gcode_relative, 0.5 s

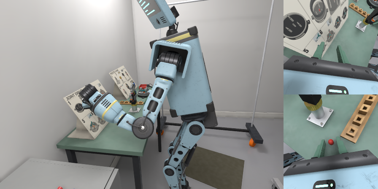R 302 -176 819, 49 51 -70, 72 -69 0, 36. L 457 298 971, 32 -62 -71, -89 -46 0, 41. Base. Camera -102 1049 1354, 32 -89 -33, -95 -31 -7

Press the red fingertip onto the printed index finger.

T1 G91 G1 X-0.4 Y0.6 Z-1.6 A0.3 B0.4 C-0.5 S2.8
